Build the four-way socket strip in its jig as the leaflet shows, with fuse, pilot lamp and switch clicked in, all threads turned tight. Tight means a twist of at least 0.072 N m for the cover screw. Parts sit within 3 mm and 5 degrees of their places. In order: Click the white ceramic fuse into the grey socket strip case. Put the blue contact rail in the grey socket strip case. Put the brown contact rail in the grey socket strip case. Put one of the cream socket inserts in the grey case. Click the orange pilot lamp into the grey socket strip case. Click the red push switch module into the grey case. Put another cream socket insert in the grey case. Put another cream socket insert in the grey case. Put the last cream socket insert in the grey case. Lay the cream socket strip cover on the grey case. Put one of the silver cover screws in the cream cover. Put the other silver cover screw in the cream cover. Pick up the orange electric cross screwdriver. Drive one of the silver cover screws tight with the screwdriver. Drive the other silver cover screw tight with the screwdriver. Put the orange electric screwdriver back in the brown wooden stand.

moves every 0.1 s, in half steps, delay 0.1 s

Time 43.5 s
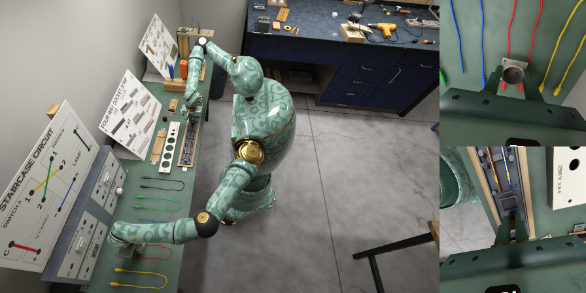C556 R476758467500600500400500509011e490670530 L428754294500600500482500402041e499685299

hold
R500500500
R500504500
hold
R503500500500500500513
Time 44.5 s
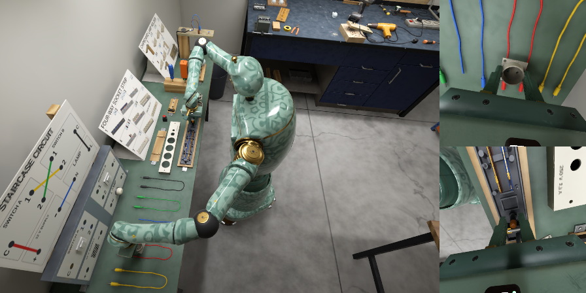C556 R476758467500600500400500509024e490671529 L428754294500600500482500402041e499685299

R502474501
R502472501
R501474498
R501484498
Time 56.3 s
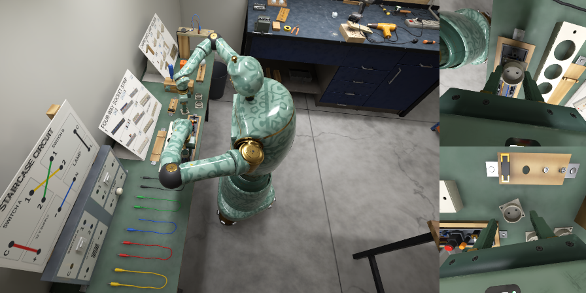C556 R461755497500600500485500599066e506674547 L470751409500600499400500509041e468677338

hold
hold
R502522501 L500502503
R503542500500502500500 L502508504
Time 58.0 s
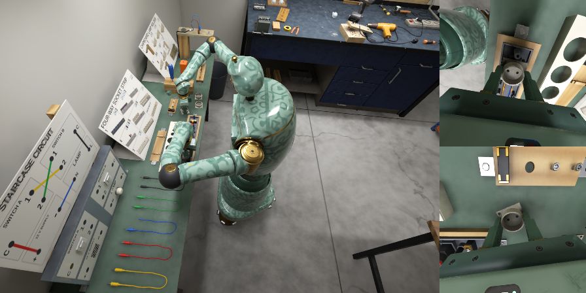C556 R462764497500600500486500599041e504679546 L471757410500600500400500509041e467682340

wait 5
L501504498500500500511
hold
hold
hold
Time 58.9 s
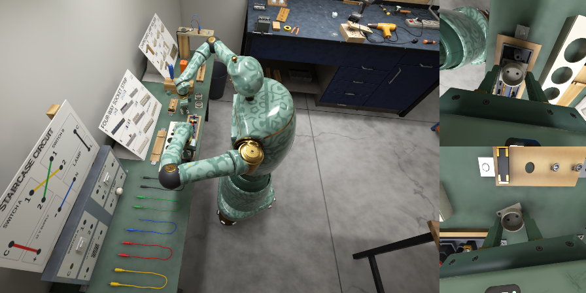C556 R462764497500600500486500599041e504679546 L471758410500600500400500509052e467682340

L502488501
L500468500
L500466500
hold
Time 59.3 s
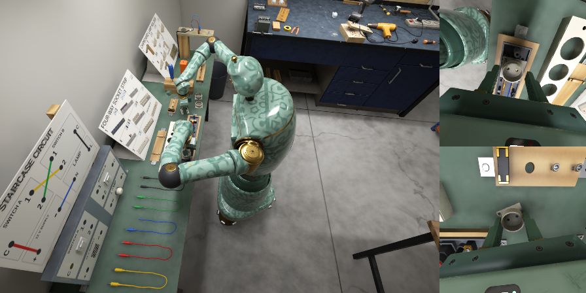C556 R462764497500600500486500599041e504679546 L471753410500600500400500509052e467680340

L503496500
hold
L500498500
R501492498 L499494484
R500484500 L497484458
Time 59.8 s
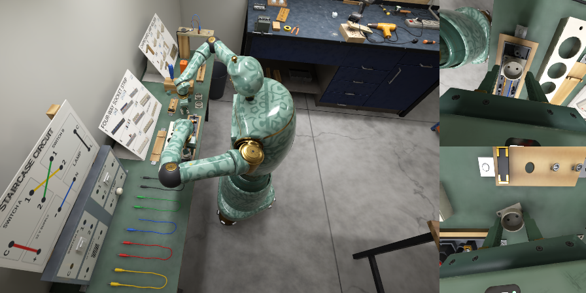C556 R462764497500600500486500599041e504679546 L471752410500600500400500509052e467678340

R503470490500494500500 L493478425
R507456473500484500500 L491480398
R514446451500468500500e486464479 L491484384
R521440428500450500500e475456467 L491488381
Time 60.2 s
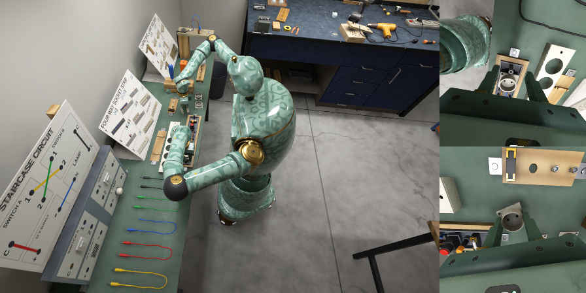C556 R462758494500600500481500598041e504676546 L469748395500600500400500509052e476677324

R526440412500440500500e466456455 L490490396
R526446405500438500500 L494494421
R527456400501436498500 L497496450
R529466394500436497500 L499498477
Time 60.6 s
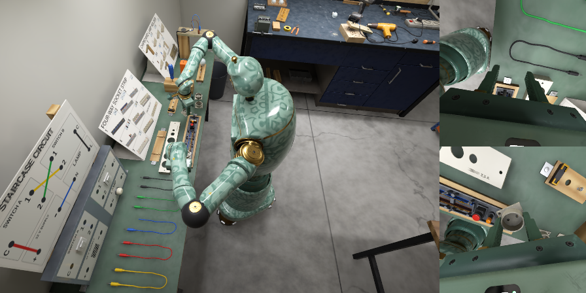C556 R467745476499600500441499581041e497666537 L467746372500600501400500509052e492680305

R530490395498436499500
R526524405498436499500
R518546429498448499500
R511552461497468500500
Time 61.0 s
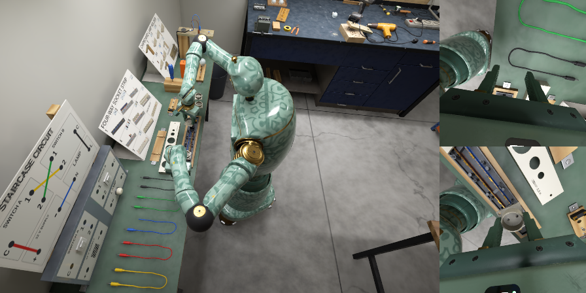C556 R473743454500600501410499543041e486663519 L467746370500600500400500509052e494680303

R505540486497484500500
R502518497
R500504500
hold
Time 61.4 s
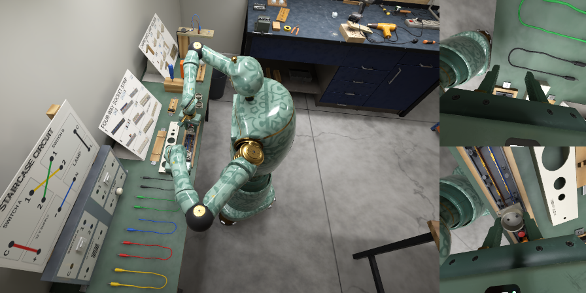C556 R474752449500600500404500528041e482668514 L467746370500600500400500509052e494680303

hold
hold
R502502501
R500508503
R499516502
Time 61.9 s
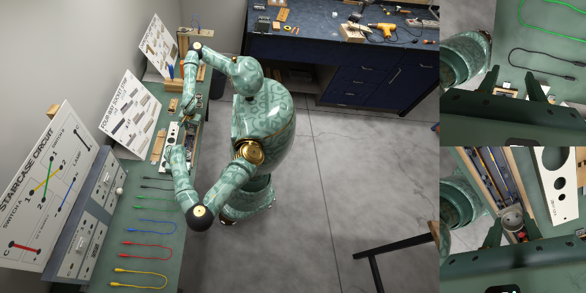C556 R474752449500600500404500528041e482668514 L467746370500600500400500509052e494680303

R500520500
R501520498
R500518500
R502510501
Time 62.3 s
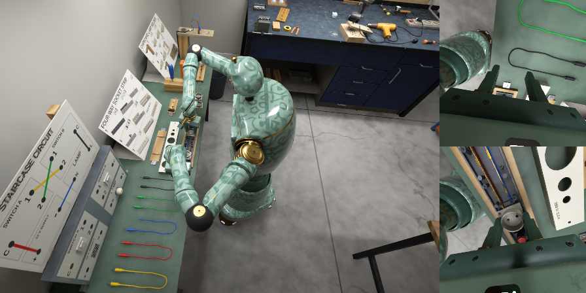C556 R474757449500600500404500529041e481671513 L467746370500600500400500509052e494680303

R502506501
hold
hold
R502506501500498500512
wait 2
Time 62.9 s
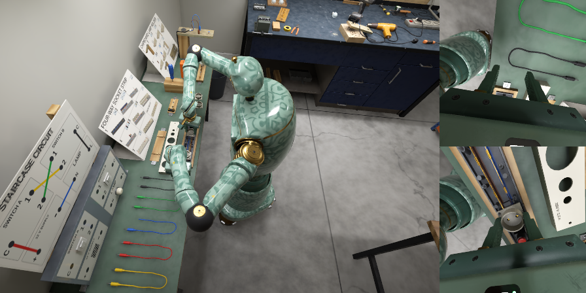C556 R474757449500600500404500528045e481671513 L467746370500600500400500509052e494680303

L500498500
R501490498
R500470500
R500466500
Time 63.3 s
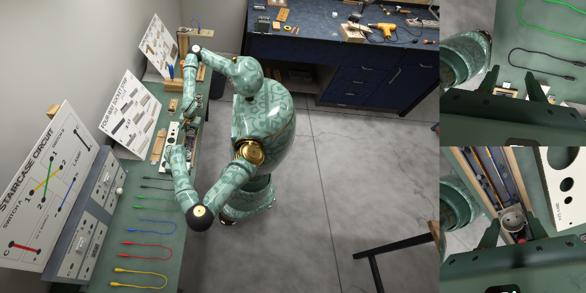C556 R474757449500600500404500528053e481671513 L467746370500600500400500509052e494680303

R503482500
hold
hold
R504490525500498500503
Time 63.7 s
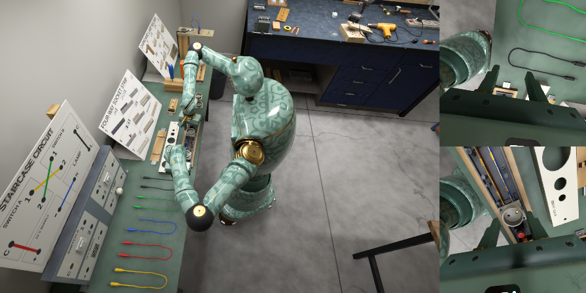C556 R474752449500600500404500528053e482668514 L467746370500600500400500509052e494680303

R508482556500494500506
R512486584500488500500e547476575
R515496604500484500504
R517504612500484500500
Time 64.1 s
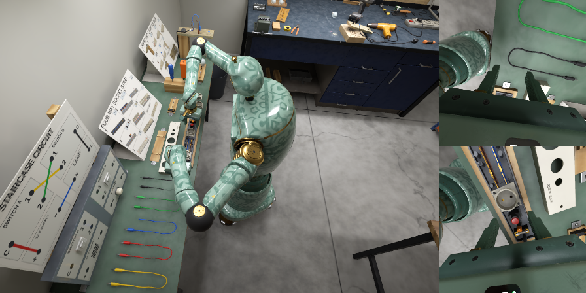C556 R476750460500600500403500523059e488665524 L467746370500600500400500509052e494680303

R517508615503482500503
R517510615503482500500e586530592
R517512612501482498500e600562594
R517514612501482498500e605572580
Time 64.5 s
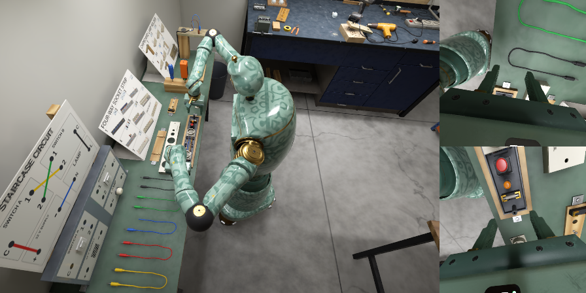C556 R479752485499600499400499510066e506668546 L467746369500600500400500509052e494680303

R517516608503484500500e603554562
R514514585503488500500e581538538
R507508560503492500500e556528522
R505504534
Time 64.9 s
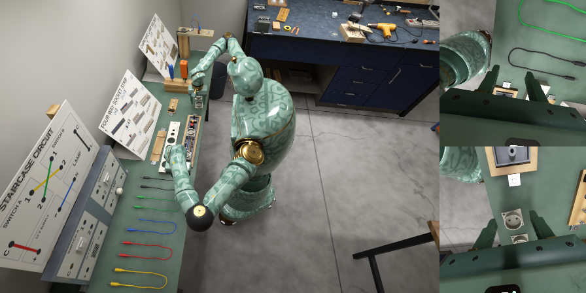C556 R483755507500600499400500498066e528681560 L467746370500600500400500509052e494680303

hold
hold
hold
R500520500
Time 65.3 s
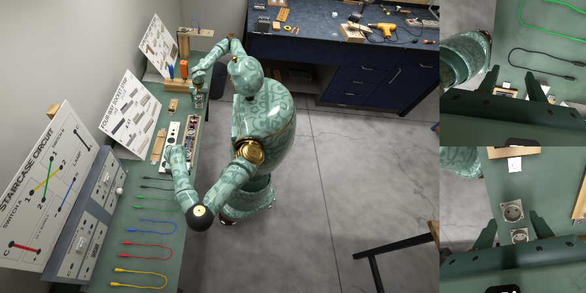C556 R483756511500600500400500496066e532683561 L467746370500600500400500509052e494680303

R501540498
R501538498
R500526500
R502514501
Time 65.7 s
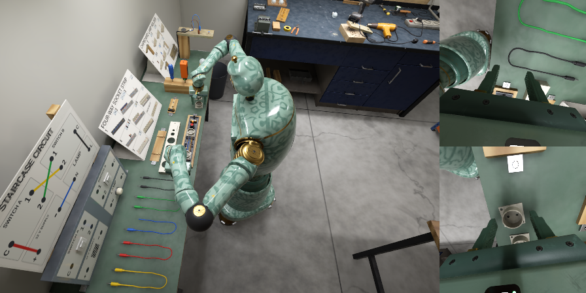C556 R483762511500600500400500496066e530684560 L467746370500600500400500509052e494680303

hold
hold
R501498498500500500460
R500500500500500500460
